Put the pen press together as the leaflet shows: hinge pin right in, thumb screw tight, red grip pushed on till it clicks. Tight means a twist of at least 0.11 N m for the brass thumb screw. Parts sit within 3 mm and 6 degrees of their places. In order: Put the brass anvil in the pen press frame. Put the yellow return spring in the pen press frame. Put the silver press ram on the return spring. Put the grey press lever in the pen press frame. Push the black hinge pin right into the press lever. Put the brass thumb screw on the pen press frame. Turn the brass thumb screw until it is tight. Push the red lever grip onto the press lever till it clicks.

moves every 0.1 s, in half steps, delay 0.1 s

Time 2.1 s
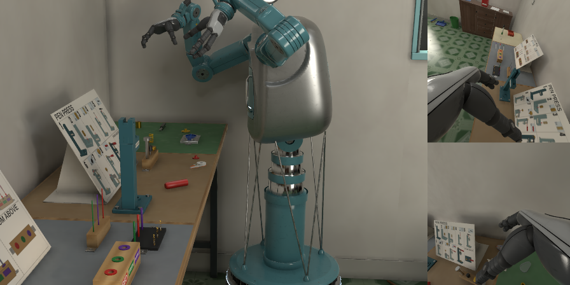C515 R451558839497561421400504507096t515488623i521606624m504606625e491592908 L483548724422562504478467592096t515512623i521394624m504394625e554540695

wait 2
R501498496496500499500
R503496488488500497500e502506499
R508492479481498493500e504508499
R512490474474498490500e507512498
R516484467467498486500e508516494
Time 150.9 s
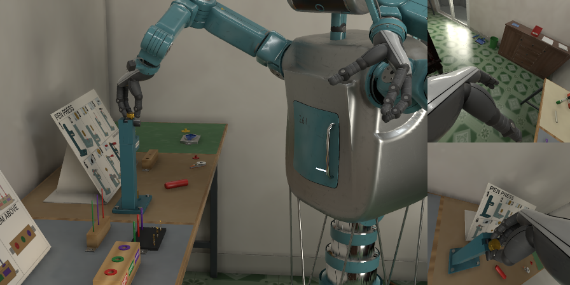C515 R444587659501600500432500573017t507529623i525561625m505561626e488520706 L561548508428562468440467573096t515512623i521394624m504394625e637540513

Rt501498500i500502500m500502500
Rt501496500i500503500m500504500
Rt504490500i500511500m500510499
Rt505491501i499513501m501511500
Rt505494501i499509501
Ri499504500m501504500
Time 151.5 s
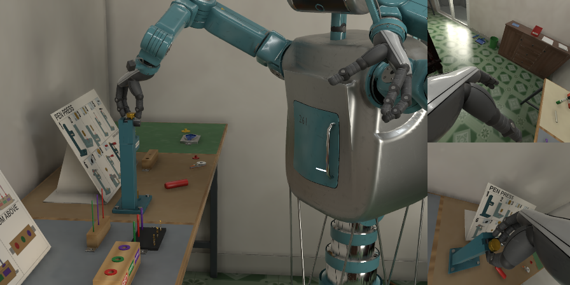C515 R444587659501600500432501574038t512520624i524573625m506573625e488520706 L561548508428562468440467573096t515512623i521394624m504394625e637540513

Rt502499500
Rt502500500
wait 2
R500486500
R500468500
R500450500
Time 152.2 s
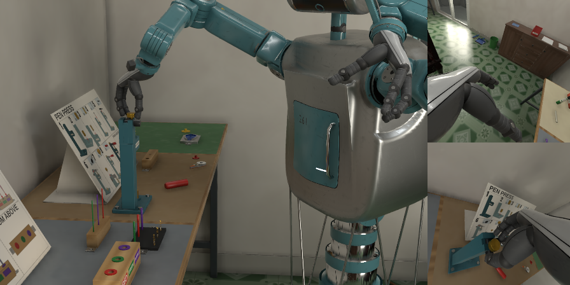C515 R444586659501600500432501574042t515519624i524575625m506575625e489520706 L561548508428562468440467573096t515512623i521394624m504394625e637540513

R503438503500498500500
R513436512500488500500
R525442526500476500500
R537444542500462500500
R548440555500452500500e547512606
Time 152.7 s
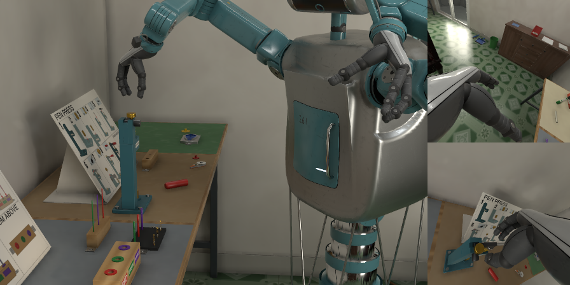C515 R447572662501600500426501568042t515519624i524575625m506575625e494514712 L561548508428562468440467573096t515512623i521394624m504394625e637540513

R555434561500444500500e554530615
R558432564500442500500
R555436561500440500500
R552444559501440499500
R549458556501442499500
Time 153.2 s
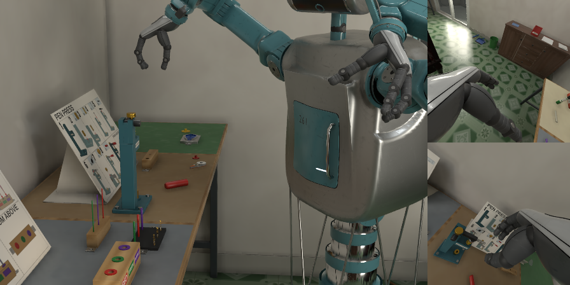C515 R460555677499600499403500525042t515519624i524575625m506575625e508522739 L561548508428562469440467573096t515512623i521394624m504394625e637540513

R543472553501442499500
R536492549501442499500
R530510547501442499500
R524530541501442499500
R518546536501442499500
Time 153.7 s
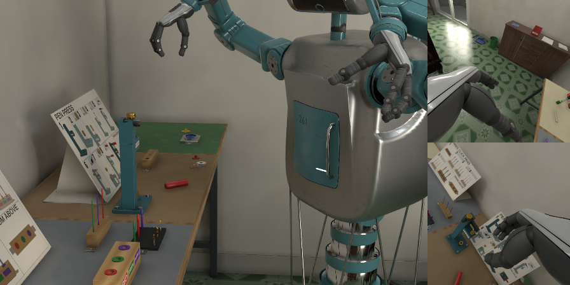C515 R471550691500600500404500473042t515519624i524575625m506575625e516544753 L561548508428562469440467573096t515512623i521394624m504394625e637540513

R510566531501440499500
R503582527500440500500e527594506
R498594523500442500500e531590502
R497600521500442500500
R495604517500440500500
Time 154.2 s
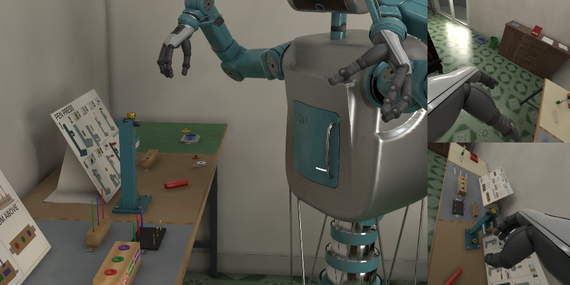C515 R474568698500600500431500428042t515519624i524575625m506575625e523569756 L561548508428562468440467573096t515512623i521394624m504394625e637540513

R494604519501440499500
R494604519501440501500
R494604519501438501500
R494604519501438501500
R494604519500440500500
